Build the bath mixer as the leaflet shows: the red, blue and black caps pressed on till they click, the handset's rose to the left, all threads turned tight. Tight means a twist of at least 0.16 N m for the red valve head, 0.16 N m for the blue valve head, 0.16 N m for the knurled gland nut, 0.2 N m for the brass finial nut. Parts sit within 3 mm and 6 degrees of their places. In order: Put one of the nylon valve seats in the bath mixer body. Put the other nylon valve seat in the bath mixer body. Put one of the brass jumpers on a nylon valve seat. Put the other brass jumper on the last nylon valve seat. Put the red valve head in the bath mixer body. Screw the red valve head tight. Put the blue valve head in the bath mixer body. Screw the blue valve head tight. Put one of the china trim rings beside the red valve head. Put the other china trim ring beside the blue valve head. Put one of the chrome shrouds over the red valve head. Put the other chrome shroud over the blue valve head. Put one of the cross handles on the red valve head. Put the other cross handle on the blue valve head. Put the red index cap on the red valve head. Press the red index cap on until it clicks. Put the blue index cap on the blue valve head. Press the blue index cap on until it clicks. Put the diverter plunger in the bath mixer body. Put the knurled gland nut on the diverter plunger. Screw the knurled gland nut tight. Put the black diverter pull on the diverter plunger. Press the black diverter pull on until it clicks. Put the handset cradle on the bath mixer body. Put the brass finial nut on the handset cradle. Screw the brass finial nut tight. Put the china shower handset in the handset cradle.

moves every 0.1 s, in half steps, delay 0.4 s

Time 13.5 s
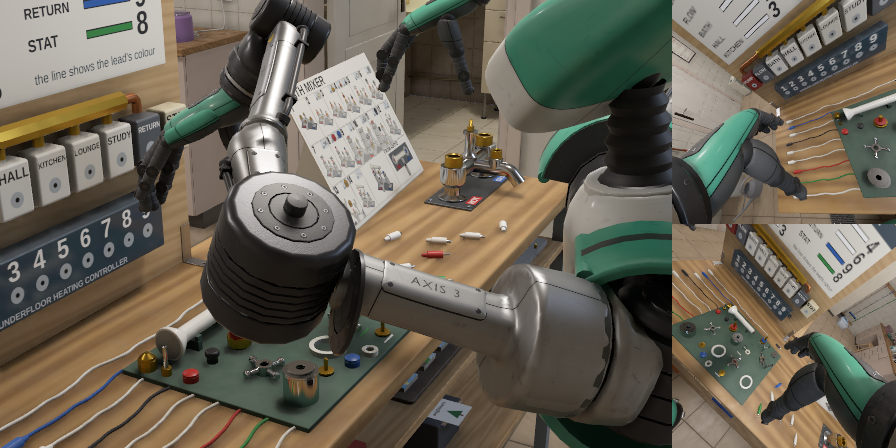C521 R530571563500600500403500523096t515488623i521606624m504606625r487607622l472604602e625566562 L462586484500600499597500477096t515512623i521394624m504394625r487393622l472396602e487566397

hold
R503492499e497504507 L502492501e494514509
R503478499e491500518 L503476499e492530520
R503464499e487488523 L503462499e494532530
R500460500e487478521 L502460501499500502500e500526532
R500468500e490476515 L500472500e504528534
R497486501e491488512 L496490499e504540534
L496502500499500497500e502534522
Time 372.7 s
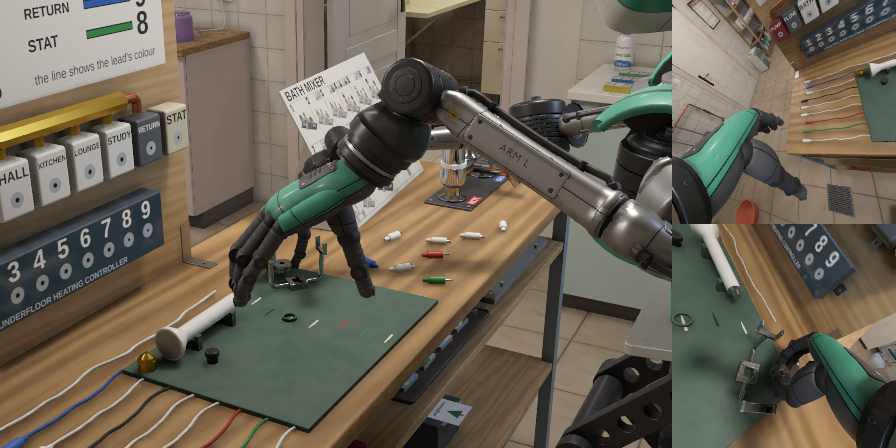C521 R475651601500600500401500489026t515527624i524568625m506568625r490540561l479540555e582599616 L490596449500600500600500498096t515512623i521394624m504394625r487393622l472396602e579579402

R525414525500508500500t501513497i499493499m500493498r500501499
R533420535500510500500l500501499
R533434535500512500500r499501499e524470531
R526452526500510500500
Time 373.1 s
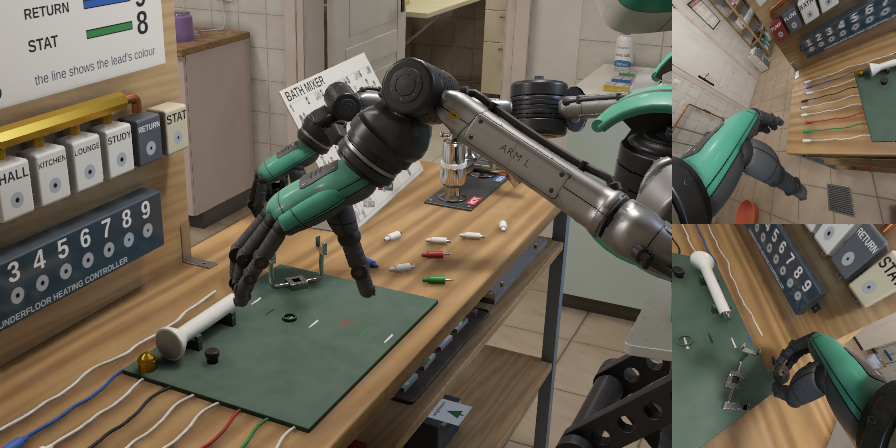C521 R476632602500600500400501490026t515528624i524569625m506569625r490541558l479540552e582592619 L490596449500600500600500498096t515512623i521394624m504394625r487393622l472396602e579579402

R516472515
R506488507
hold
hold
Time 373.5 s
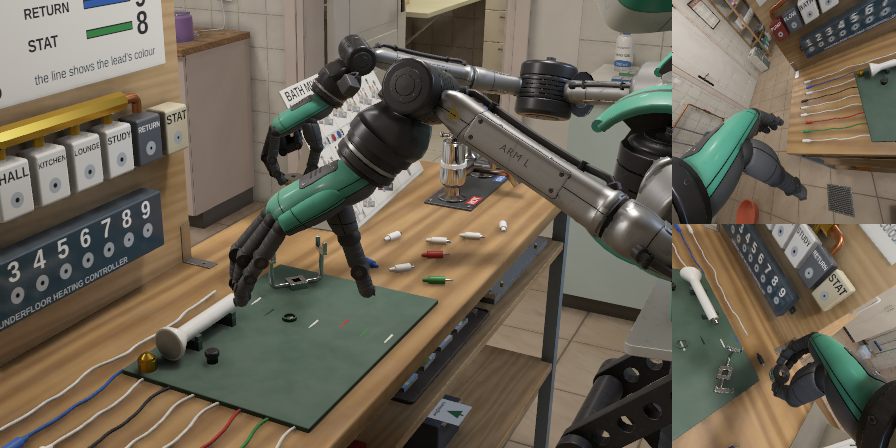C521 R482616609500600500400500498026t515528624i524568625m506568625r490542556l478542551e588586625 L490596449500600500600500498096t515512623i521394624m504394625r487393622l472396602e579579402

hold
R514498514500506500500
R530498532500512500500
R550500552500518500500
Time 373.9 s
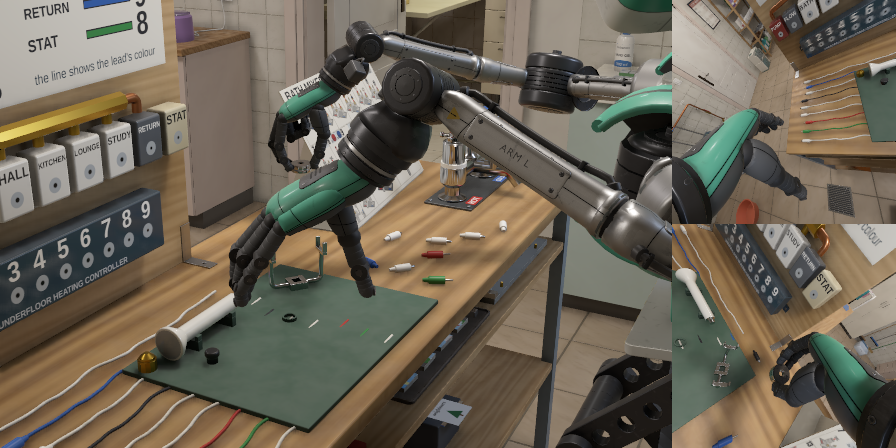C521 R484614610500600500400500499026t515528624i524568625m506568625r490542556l478542551e588586626 L490596449500600500600500498096t515512623i521394624m504394625r487393622l472396602e579579402

R565500565500520500500
R572500572500524500500
R575498575498526499500e574496540
R575498577499526497500
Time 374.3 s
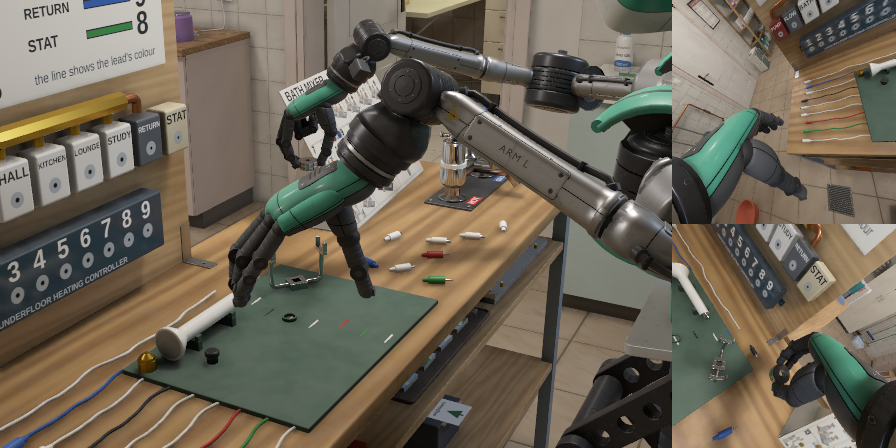C521 R491614618500600501400500509026t515528624i524568625m506568625r490542556l478542551e594587631 L490596449500600500600500498096t515512623i521394624m504394625r487393622l472396602e579579402

R575498577501526498500
R575500575501526498500
R575498577500524500500
R575498577498524499500
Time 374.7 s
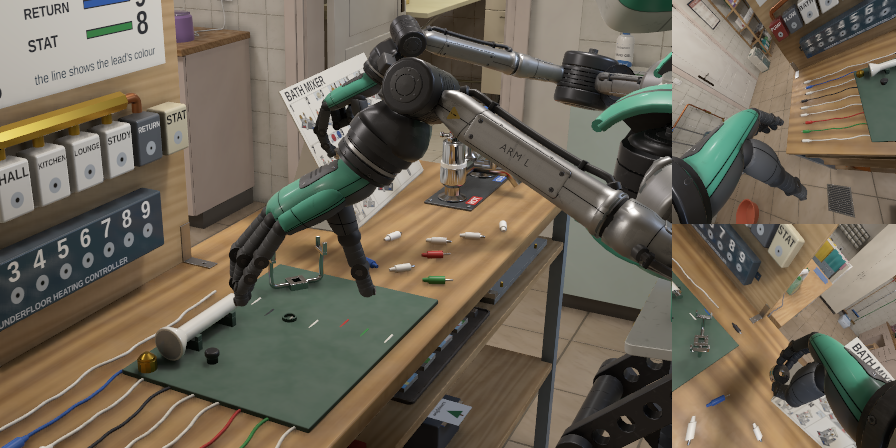C521 R508613634500600500404500528026t515528624i524568625m506568625r490542556l478542551e610587639 L490596449500600500600500498096t515512623i521394624m504394625r487393622l472396602e579579402

R577498578498526499500
R575500575501526498500
R575498575501526498500e565484504
R575498575501526498500
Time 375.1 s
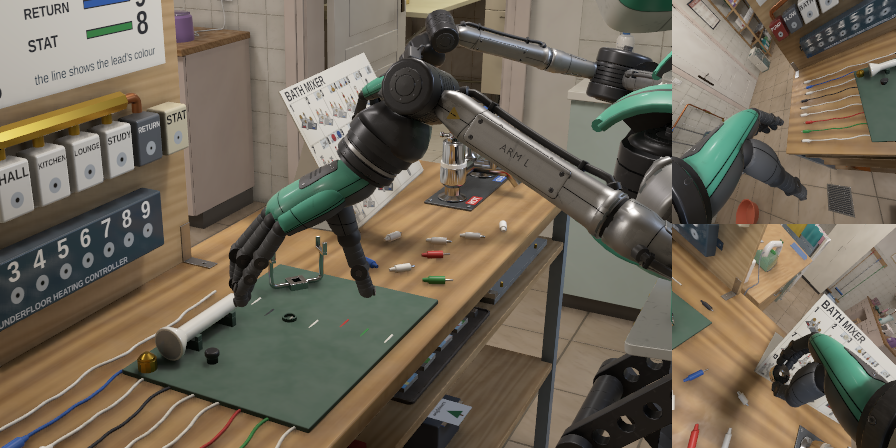C521 R522613649500600500410500543026t515528624i524568625m506568625r490542556l478542551e626587644 L490596449500600500600500498096t515512623i521394624m504394625r487393622l472396602e579579402

R575498577500526500500
R575500577500526500500
R577498578500526500500
R577500576501526498500
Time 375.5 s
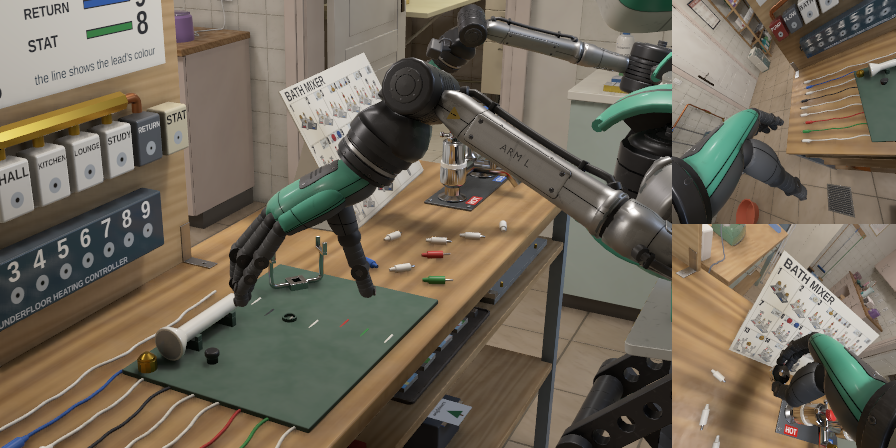C521 R539613665500600500420500560026t515528624i524568625m506568625r490542556l478542551e641584645 L490596449500600500600500498096t515512623i521394624m504394625r487393622l472396602e579579402

R575498575501526498500
R575498575500526500500
R575498577500526500500
R575500577501526498500
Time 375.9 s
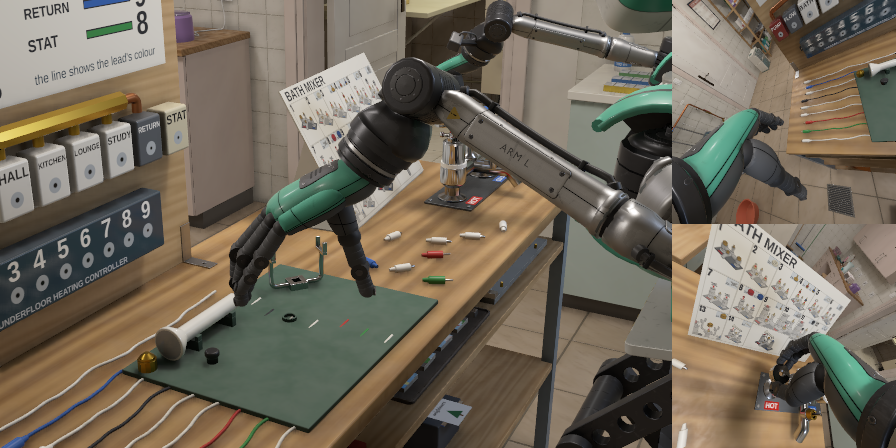C521 R555613682500600500434500575026t515528624i524568625m506568625r490542556l478542551e652582644 L490596449500600500600500498096t515512623i521394624m504394625r487393622l472396602e579579402

R574502575501524498500
R565518565502522501500
R553536551502518501500
R531544530
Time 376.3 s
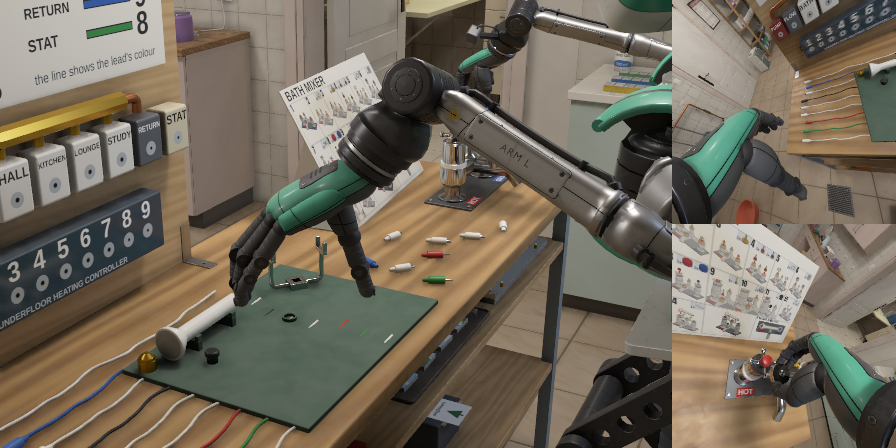C521 R571613699500600500449500586026t515528624i524568625m506568625r490542556l478542551e659580642 L490596449500600500600500498096t515512623i521394624m504394625r487393622l472396602e579579402

R511540511501504498500
R500524500t502510497i499494498m500495498r500501499
Rt502508498i499495498
Rm500496499
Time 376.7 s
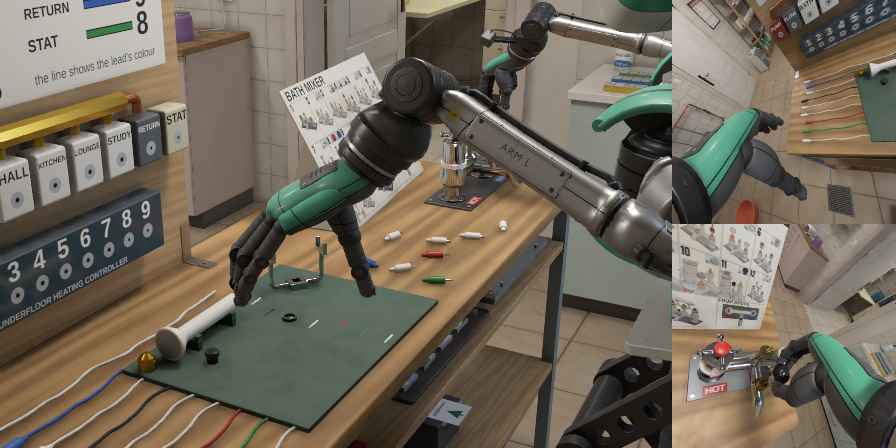C521 R583621710500600500461500592026t515528624i524568625m506568625r490542556l478542551e663580640 L490596449500600500600500498096t515512623i521394624m504394625r487393622l472396602e579579402

Rt500509498
R500500500
hold
hold
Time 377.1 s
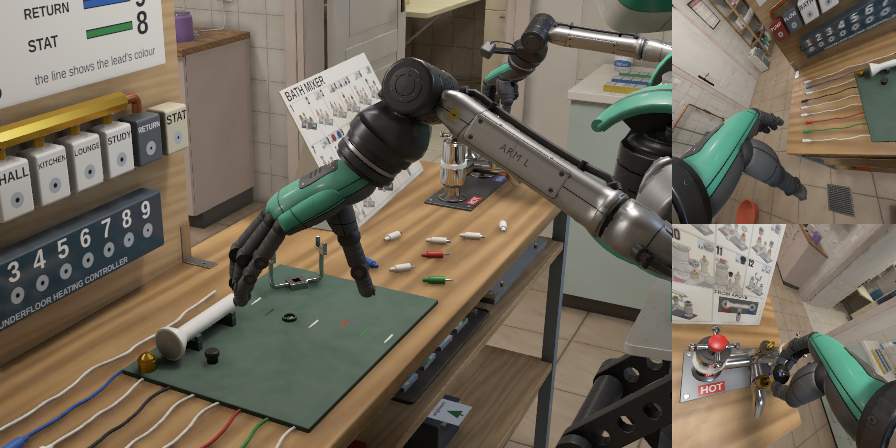C521 R583623710501600500461500592026t517527624i524568625m506568625r490543556l478542551e663580641 L490596449500600500600500498096t515512623i521394624m504394625r487393622l472396602e579579402

hold
R503510499499500502500
R505520498
R505522498499498502500
R503518499
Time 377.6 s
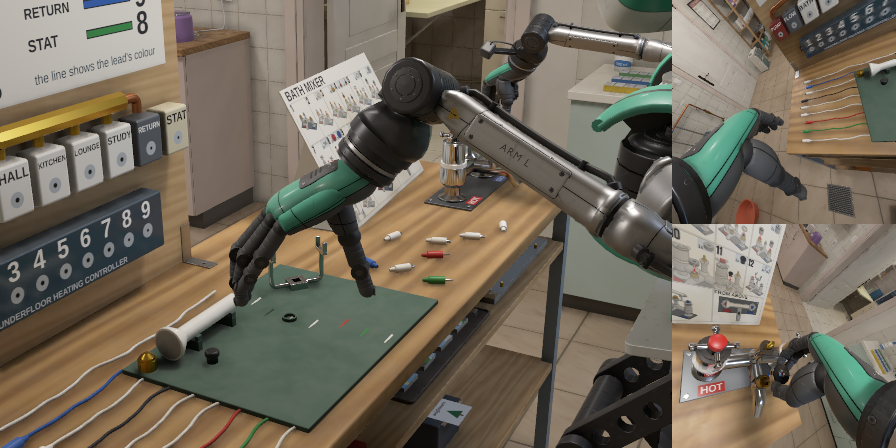C521 R583623710501600500461500592026t516527624i524568625m506568625r490543556l478542551e663580641 L490596449500600500600500498096t515512623i521394624m504394625r487393622l472396602e579579402

R500516500t500511497m500495498
R500514500t500513497i499494499m500494498
R500516500i499493499
R501520498
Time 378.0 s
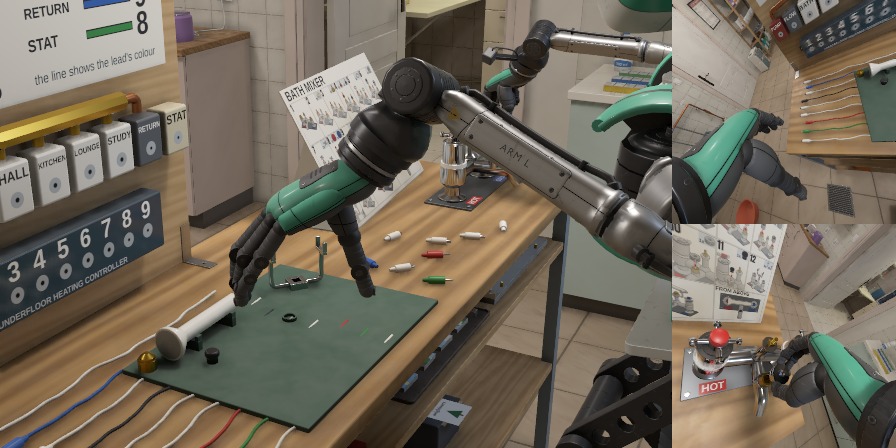C521 R583627710500600500460500592026t516527624i524568625m506568625r490543556l478542551e664580640 L490596449500600500600500498096t515512623i521394624m504394625r487393622l472396602e579579402

R501524498
R500524500
R500520500
R500514500
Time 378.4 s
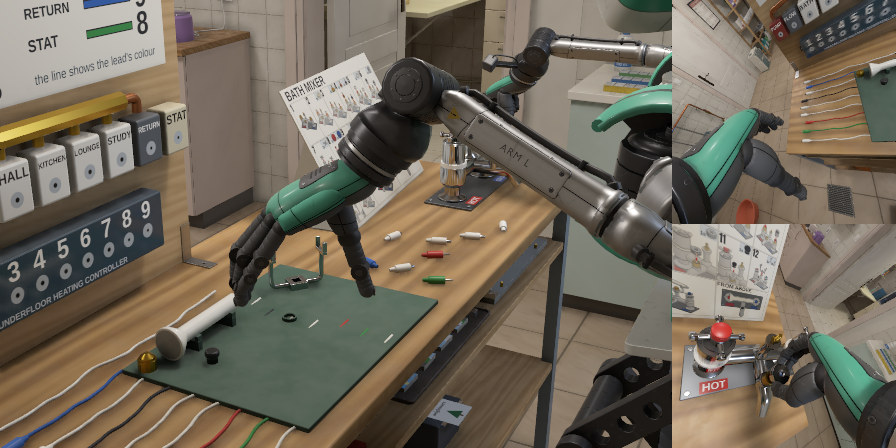C521 R583631710500600500460500592026t516527624i523568625m506568625r490543556l478542551e664580640 L490596449500600500600500498096t515512623i521394624m504394625r487393622l472396602e579579402

R500508500
hold
hold
hold
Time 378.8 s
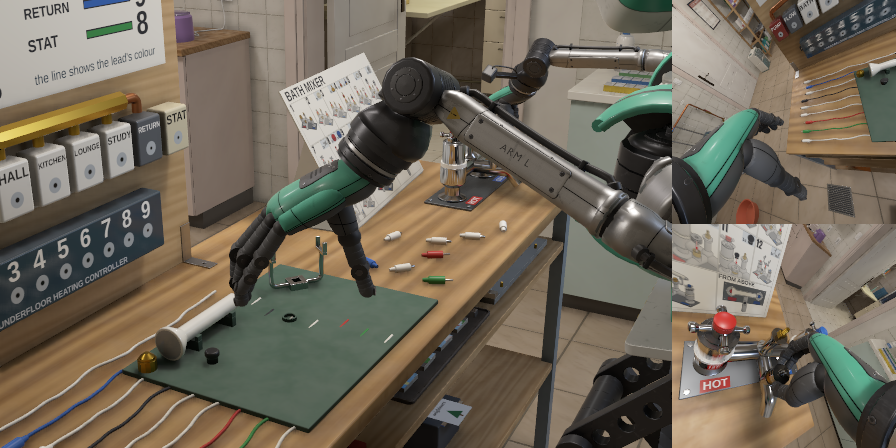C521 R583635710500600500460500592025t515528624i523568625m506568625r490543556l478542551e664581640 L490596449500600500600500498096t515512623i521394624m504394625r487393622l472396602e579579402

R500502500500506500500
R499502502500514500500
R497502503500528500500
R497502503500542500500
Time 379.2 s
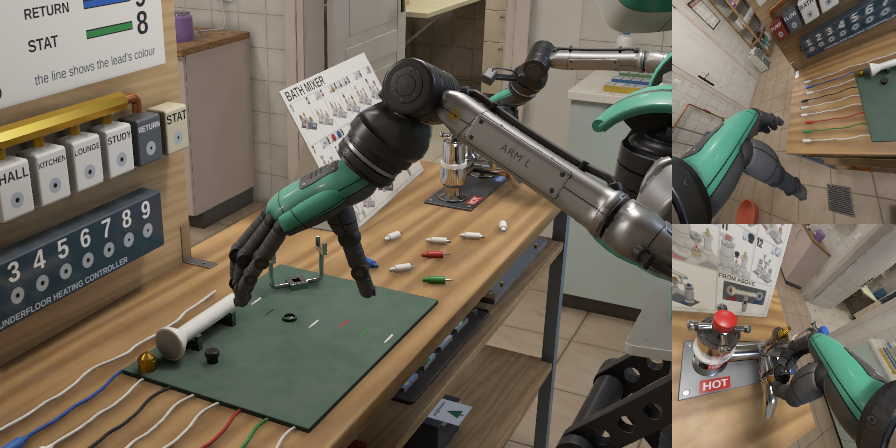C521 R583636710499600500460500592025t515528624i523568625m506568625r490543556l478542551e664581640 L490596449500600500600500498096t515512623i521394624m504394625r487393622l472396602e579579402

R497502503500562500500
R499502502501580498500e442518516
R499502502501588498500
R499502502501590498500t503514497i499495499
